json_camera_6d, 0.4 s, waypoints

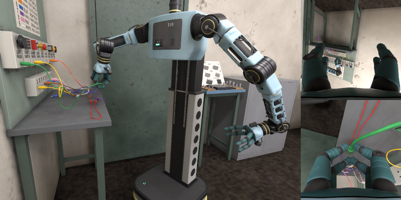R -280 -82 946, -28 85 45, -75 10 -65, 6, tips 18 -11 129, 19 11 130, -19 4 128, -19 -5 128. L 406 192 846, -93 35 11, 2 36 -93, 112, tips 19 66 131, 19 -66 131, -19 -66 131, -19 66 131. Base. Camera 1101, 2 -97 -24
{"right": {"position": [-0.280, -0.082, 0.946], "rotation": [0.596, 0.522, -0.610, -0.753, 0.098, -0.651], "gripper": 0.006, "thumb": [0.018, -0.011, 0.129], "index": [0.019, 0.011, 0.130], "middle": [-0.019, 0.004, 0.128], "ring": [-0.019, -0.005, 0.128]}, "left": {"position": [0.406, 0.192, 0.846], "rotation": [0.367, 0.866, 0.339, 0.021, 0.357, -0.934], "gripper": 0.112, "thumb": [0.019, 0.066, 0.131], "index": [0.019, -0.066, 0.131], "middle": [-0.019, -0.066, 0.131], "ring": [-0.019, 0.066, 0.131]}, "base": [0.000, 0.000, 0.000]}

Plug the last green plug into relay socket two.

{"right": {"position": [-0.354, -0.103, 0.959], "rotation": [0.759, 0.618, -0.205, -0.384, 0.170, -0.907], "gripper": 0.000, "thumb": [0.018, 0.011, 0.117], "index": [0.019, -0.023, 0.107], "middle": [-0.019, -0.024, 0.106], "ring": [-0.019, 0.024, 0.107]}, "left": {"position": [0.406, 0.192, 0.846], "rotation": [0.368, 0.866, 0.338, 0.021, 0.356, -0.934], "gripper": 0.112, "thumb": [0.019, 0.066, 0.131], "index": [0.019, -0.066, 0.131], "middle": [-0.019, -0.066, 0.131], "ring": [-0.019, 0.066, 0.131]}, "base": [0.000, 0.000, 0.000]}
